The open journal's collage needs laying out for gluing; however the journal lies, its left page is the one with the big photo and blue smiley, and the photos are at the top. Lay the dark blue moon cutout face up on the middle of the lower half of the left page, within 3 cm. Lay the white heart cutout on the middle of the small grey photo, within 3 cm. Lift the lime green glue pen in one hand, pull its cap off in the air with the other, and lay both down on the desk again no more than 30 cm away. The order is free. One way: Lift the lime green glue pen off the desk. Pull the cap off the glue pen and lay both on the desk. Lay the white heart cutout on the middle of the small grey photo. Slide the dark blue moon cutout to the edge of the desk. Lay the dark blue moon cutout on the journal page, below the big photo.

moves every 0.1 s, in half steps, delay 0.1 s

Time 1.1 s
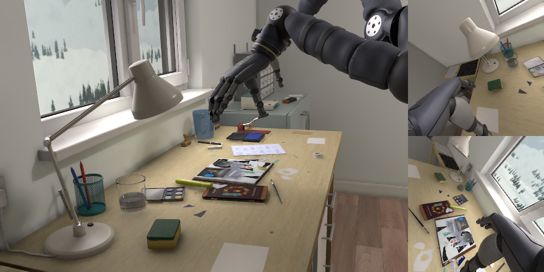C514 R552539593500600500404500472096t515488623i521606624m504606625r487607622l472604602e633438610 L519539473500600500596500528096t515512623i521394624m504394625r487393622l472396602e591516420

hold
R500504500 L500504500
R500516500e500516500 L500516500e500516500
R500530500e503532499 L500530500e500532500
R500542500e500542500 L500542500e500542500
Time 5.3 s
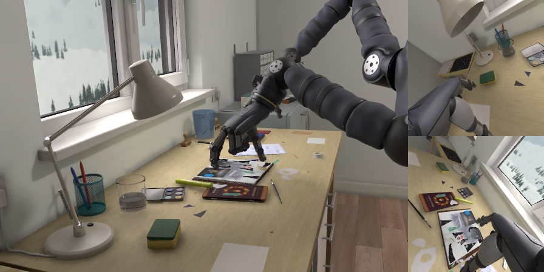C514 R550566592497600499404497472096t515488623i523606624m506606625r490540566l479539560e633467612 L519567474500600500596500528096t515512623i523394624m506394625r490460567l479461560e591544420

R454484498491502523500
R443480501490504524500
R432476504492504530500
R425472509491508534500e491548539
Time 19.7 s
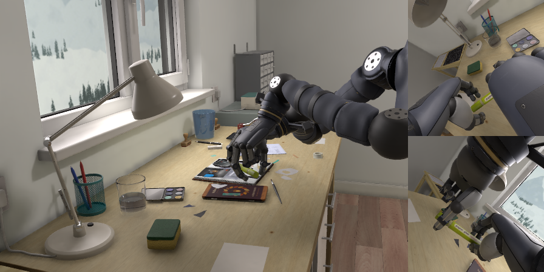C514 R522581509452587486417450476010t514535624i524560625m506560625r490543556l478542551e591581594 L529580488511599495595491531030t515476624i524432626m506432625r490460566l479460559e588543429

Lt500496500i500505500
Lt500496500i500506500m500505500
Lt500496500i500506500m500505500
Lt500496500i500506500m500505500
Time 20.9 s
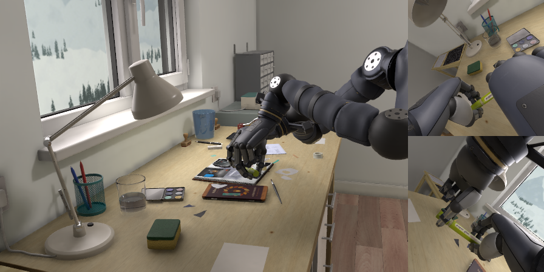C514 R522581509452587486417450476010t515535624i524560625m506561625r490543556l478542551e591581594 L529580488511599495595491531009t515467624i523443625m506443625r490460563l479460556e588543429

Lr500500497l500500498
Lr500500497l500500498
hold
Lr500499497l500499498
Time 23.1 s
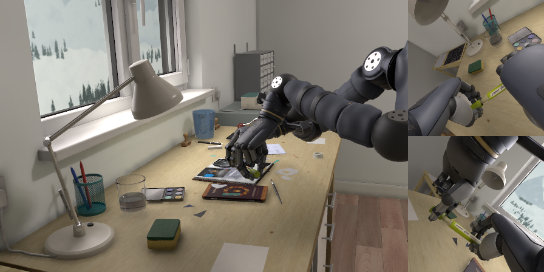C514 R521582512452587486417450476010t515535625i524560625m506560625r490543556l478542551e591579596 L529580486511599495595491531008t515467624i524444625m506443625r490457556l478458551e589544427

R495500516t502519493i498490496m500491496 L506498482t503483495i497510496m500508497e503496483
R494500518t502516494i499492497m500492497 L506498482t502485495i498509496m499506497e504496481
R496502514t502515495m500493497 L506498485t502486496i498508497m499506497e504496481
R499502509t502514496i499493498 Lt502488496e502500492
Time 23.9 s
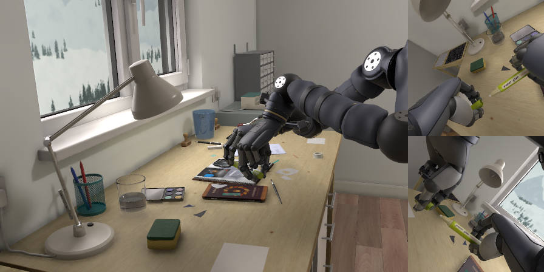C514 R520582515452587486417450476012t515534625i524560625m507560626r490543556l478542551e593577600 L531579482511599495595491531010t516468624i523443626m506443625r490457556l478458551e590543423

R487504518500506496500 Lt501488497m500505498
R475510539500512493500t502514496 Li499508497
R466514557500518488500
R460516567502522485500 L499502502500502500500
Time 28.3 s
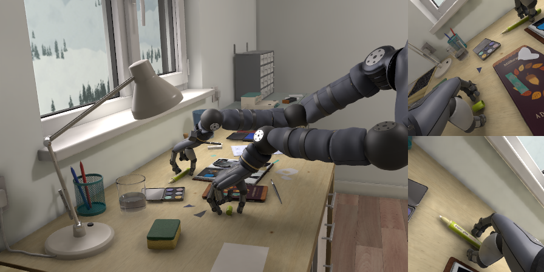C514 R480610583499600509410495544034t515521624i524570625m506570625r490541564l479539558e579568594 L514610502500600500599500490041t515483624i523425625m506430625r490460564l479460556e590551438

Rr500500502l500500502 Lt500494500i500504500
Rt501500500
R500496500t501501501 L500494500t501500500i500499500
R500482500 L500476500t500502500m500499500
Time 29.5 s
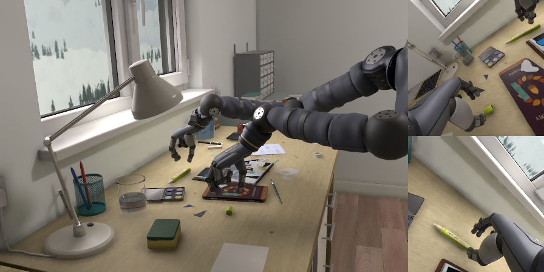C514 R480597583499600509410495544031t516524624i524570625m506570625r490541566l479539560e578565595 L514596502500600500599500490039t515481624i524426625m506426625r490460566l479461560e588545435

hold
R500500500 Lt502499500i500497501
Lt523488499i501488501m500491502r500501503
Lt546467489i503457492m500467502r499497524l500501510
Lt549447472i502445482m499447494r495463551l494487535
Lt526437458i501452476m498436477r493410537l484447541
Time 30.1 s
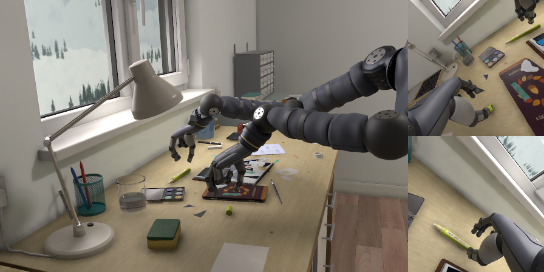C514 R480597583499600509410495544031t516524624i524570625m506570625r490541566l479539560e578565595 L514596502500600500599500490043t540469623i525409626m506414628r490461574l479461562e588545435

Lt494444459i501472479m498460481r494405507l481423518
Lt489469475i501487487m499482488l486433490
Lt492489492i501495495r500481488l495471486
Lt497502505i501505505m500517511r500501501l499494495
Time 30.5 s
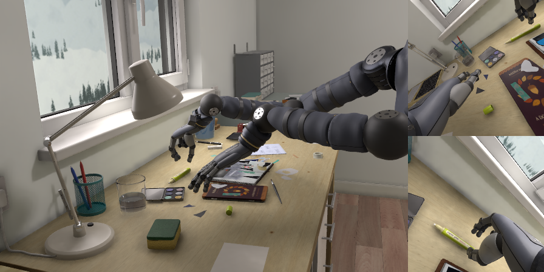C514 R480598583499600509410495544031t516524624i524570625m506570625r490541566l479539560e578565595 L514596502500600500599500490029t562400576i527359600m504354609r483365606l460389596e588545435

Lt493510513i501517515m500566516r502542518l501513508
Lt484516516i502523518m501600483r506589499l510556511
Lt477517513i501524515m501581447r507590460l517578480
Lt481512507m501538442r504554439l515559457
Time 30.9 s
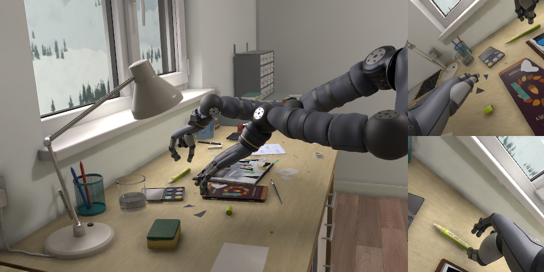C514 R480598583499600509410495544031t516524624i524570625m506570625r490541566l479539560e578565595 L514596502500600500599500490000t549411591i529377615m505442611r488432615l466421604e588545435

Lt489505502i500509504r502514460l510522456
Lt495502500
Lt499503501i500502501m500500497r500499494l501500493
R504498493498498496500t499505500i500495500m500496500 L506500506502504501500t500503500
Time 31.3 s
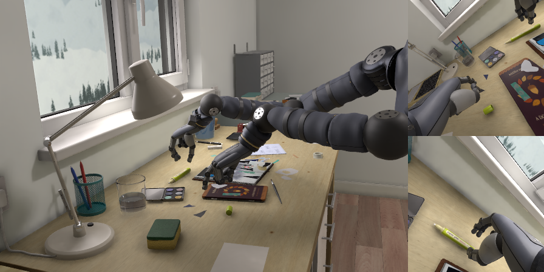C514 R480598583499600509410495544031t516524624i524570625m506570625r490541566l479539560e578565595 L514596502500600500599500490000t533419594i529389621m505460565r491463563l478462557e588545435

R515496471493496489500 L518500520502514504500
R524492452489494479500t500505500i500495500m500496500 L530500532502522508500t499501500e504506486
R532490438488492474500t500504500i500496500m500495500 L538502539505526512500e503504483
R535490433484490472500t500501500i500499500m500499500 L540502542505528512500
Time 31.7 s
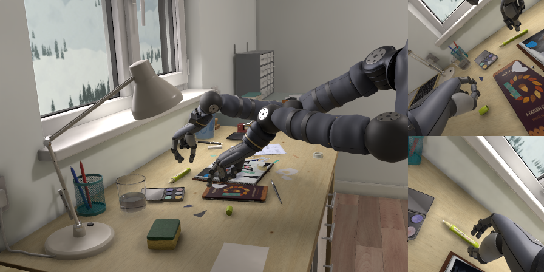C514 R484597575509600503409507541021t515529624i524565625m506566625r490541566l479539560e575564592 L518596508495600502597505478000t533422595i529390621m505460564r490462559l478463555e589546432

R537492429482490471500t500506498i499497499m500498499r500500499l500500499 L541502545506528510500
R536492431483490469500t500501500i500499500m500499500r500499500 L541502545506528510500
R536492431483490469500t500505499i500497500m500497500r500500499 L540502542505530512500
R533492436486492473500t501508498i500496499m500496499r500500497l501500497 L537502540503528511500
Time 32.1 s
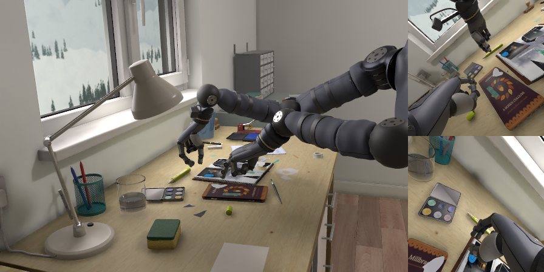C514 R493595559532595492411532531015t515533624i524562625m506563625r490540566l478539559e571563585 L527596518487599508589515458000t532422595i529390621m505460564r490462559l478463555e590549430

R526494448489494479500t500499500i500501500m500499500r499500500l501500501 L531502535504522509500
R518496466492496486500i500502500r500500501 L524500526504516505500
R508498486495498492500l500500502 L512500512
hold
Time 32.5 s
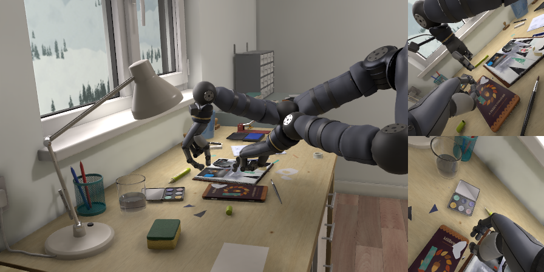C514 R499593549545589487415546524013t515533624i524562625m506561625r490540566l479539560e568563580 L533597525483598512581521445000t532422595i529390621m505460564r490462559l478463555e591551430

R500500500
hold
R498508503 L498502508499500502500
R491528511 L493512531
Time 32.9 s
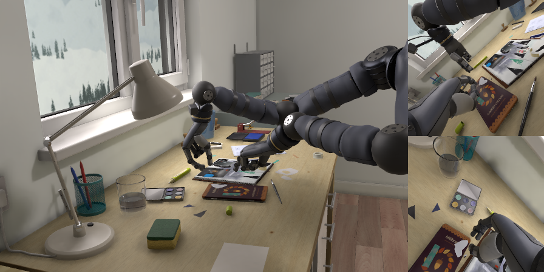C514 R499593549545588487415547524015t515532624i524562625m506562625r490540566l479539560e568563580 L532597525483598512581521445000t532422595i529390621m505460564r490462559l478463555e590551431

R489544514502500501500 L487522546e494504550
R491546511 L479530539
R497542505502500504500 L471534525
R500538500501500505500 L467538513
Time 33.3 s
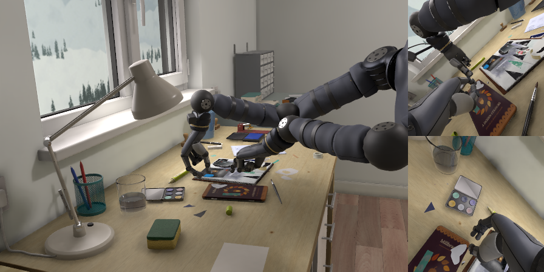C514 R497602552545589487415546525015t515532624i524562625m506562625r490540566l479539560e570566580 L529602533483598511581521445000t532422595i529390621m505460564r490462559l478463555e590553441

R503530499501500505500 L467536508
R500514500 L475530506
L487526506
L495522501
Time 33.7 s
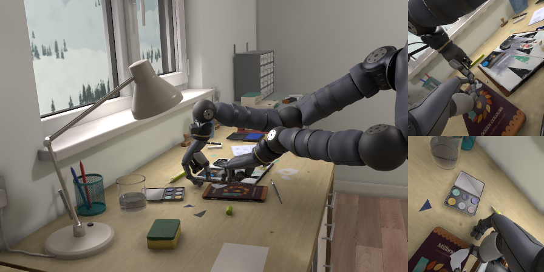C514 R497608552542590488414544525015t515532624i524562625m506562625r490540566l479539560e571568581 L522610535483598511581521445000t532422595i529390621m505460564r490462559l478463555e591555447

L496516500
L490508501
R500500500 L485504502
L484502504
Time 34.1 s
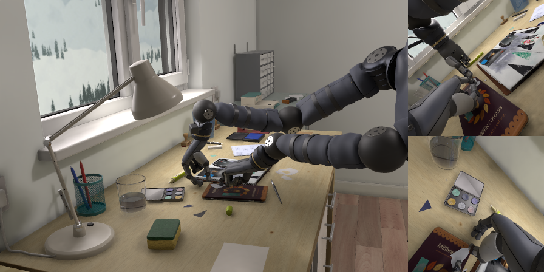C514 R497607552542590488413544525015t515532624i524562625m506562625r490540566l479539560e571568581 L521612535482598512581521445000t532422595i529389621m505460564r490462559l478463555e591556449

L484502504
L482502503
L486502501i500502501
hold
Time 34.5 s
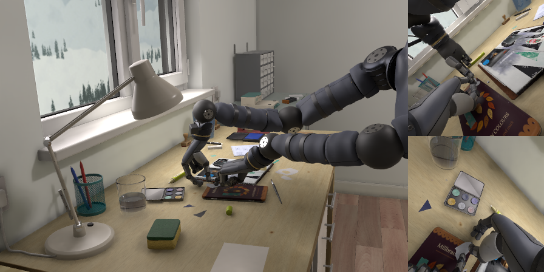C514 R497607552542590488413544525015t515532624i524562625m506562625r490540566l479539560e571568581 L517612536482598512581521445000t532422595i529389621m505460564r490462559l478463555e591555452

L497502501
Li499503502
L500502500
R500502500
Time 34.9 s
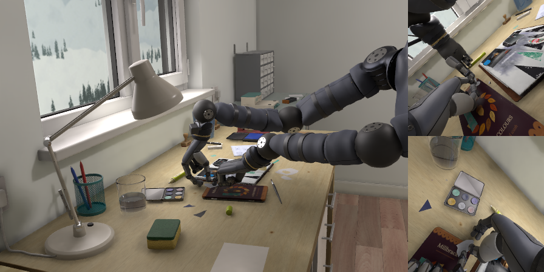C514 R497607552542590488413544525015t515532624i524562625m506562625r490540566l479539560e571568581 L516612536482598512581522445000t532422595i529390621m505460564r490462559l478463555e591555453

R501508498 Li500501500
R505512496m500501500
R507508497499500497500
R507502497499500495500 Li500502501
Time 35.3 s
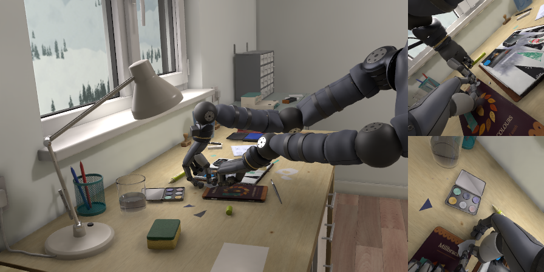C514 R498609551543590488414544525015t515532624i524562625m506562625r490540566l479539560e572569581 L516612536482598512581522445000t532422595i529390621m505460564r490462559l478463555e591555453

R508502498499500495500
R508502498i500501501
R505500499t500499501e500496507
R503498499499500497500 Li499501500
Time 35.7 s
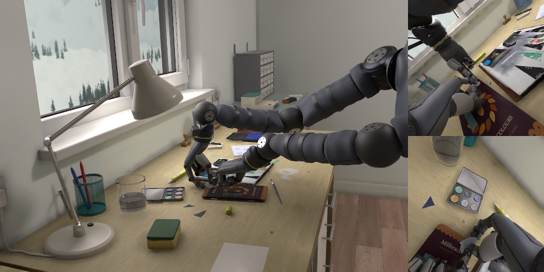C514 R499609551544589488415546525013t515534624i524562625m506563625r490540566l479539560e572568581 L516612536482598512581522445000t532422595i529390622m505460564r490462559l478463555e591555453

R500496500t500497501
R501494498498500496500t500496501m500499500
R504492498
R504492498t500495501m500498500 Li500501500
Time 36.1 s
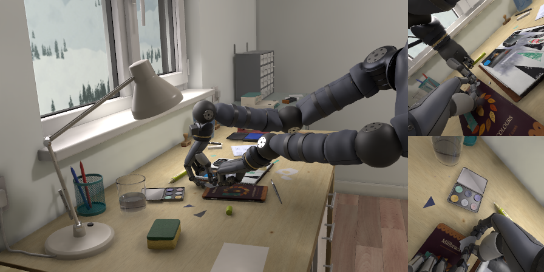C514 R499608551547587486416548524014t515534624i524564626m506563625r490540566l479539560e571567581 L516612536482598512581522445000t532422595i528391622m505460564r490462559l478463555e591555453

R505494499499500497500t500494501i500498499
R507496497
R509498496t500495501
R509500496t501495501
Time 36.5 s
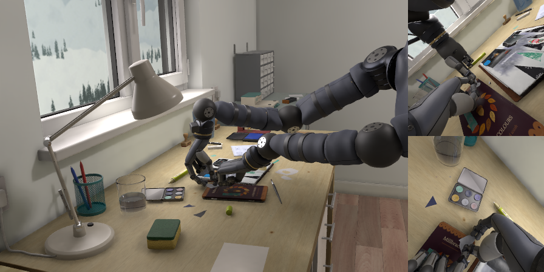C514 R501606551547587486416549524015t513532624i524562625m506562625r490540566l479539560e571567581 L516612536482598512581522445000t532422595i528392622m505460564r490462559l478463555e591555453

R507498497i500499500
R507498497t503495501i500499500
Li500498500
Rt503494502
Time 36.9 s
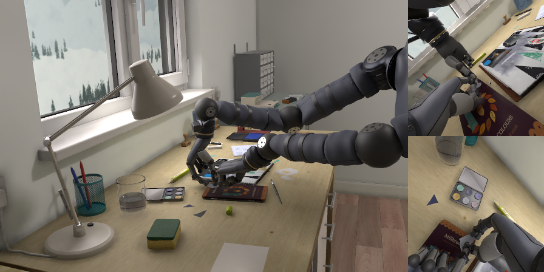C514 R502606551547587486416549524014t513533624i524562625m507563626r490540566l479539560e572568582 L516612536482597513581522445000t532422595i528392622m505460564r490462559l478463555e591555453

Rt504493502 Li500497499
Ri499499500m499497499
L503498499i501496498
L508484498
Rt504494501m500497499 L516468493i501496498e490480478
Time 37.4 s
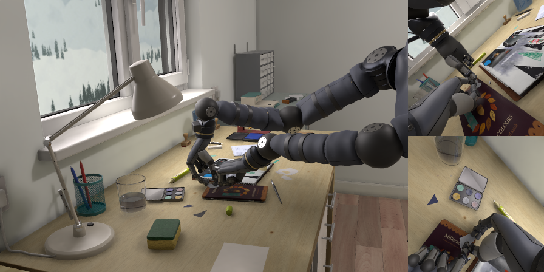C514 R502606551547587486416549524015t514532624i523562625m506563626r490540566l479539560e572568582 L517612536482598512581522445000t532422595i528392622m505460564r490462559l478463555e591555452

L522458483498500499500
R502498497t504497500i501503500m501503500 L528456468
R502494497 L536458451i501497499
R500486500t499500499i500504500m500505500 L538462436i500501501
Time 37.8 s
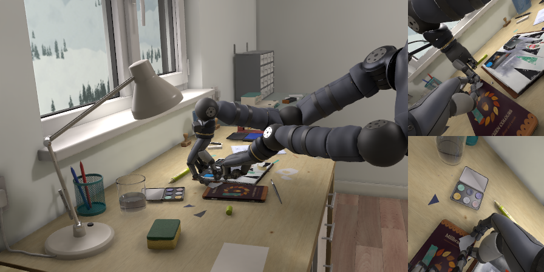C514 R502606550548587486417550524022t518525625i524562625m506562625r490540566l479539560e572568582 L522603530482598511581521445000t532422595i529388620m505460564r490462559l478463555e590551439

R499480502t497502499i500503500 L540462433e506484415
R497476501i500503500m500503500 L542460434e510478417
R495474501 L542460434i500501500e515480420
R495474501 L542462434e518478422
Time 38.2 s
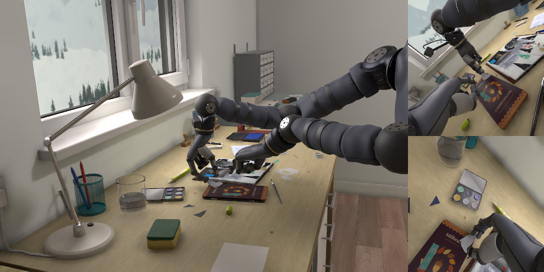C514 R502602550548587486417550524025t516526625i524566625m506566625r490540566l479539560e571567582 L530596518482598511581521445000t532422595i529389621m505460564r490462559l478463555e591549425

R496474502501500498500 L540462433
R496480502 L540462433
R499490502 L542460434
L542460434
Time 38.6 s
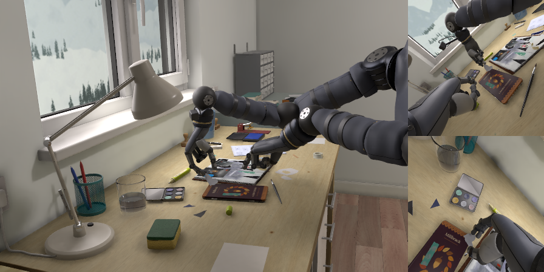C514 R501597550548587486417550524025t515527624i524567625m506567625r490540566l479539560e569564581 L540587501482598512581521445000t532422595i529390621m505460564r490462559l478463555e598544405

L542462434e536472435
L540462433e540470437
L541462436e544470438
L536466443e543470444
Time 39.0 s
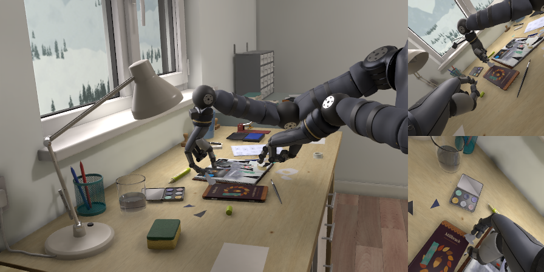C514 R501597551548587486417550524025t515527624i524567625m506567625r490540566l479539560e569564581 L549578487482598511581521445000t532422595i529390621m505460564r490462559l478463555e607538390

L526476457
L515486474
L506494490
hold
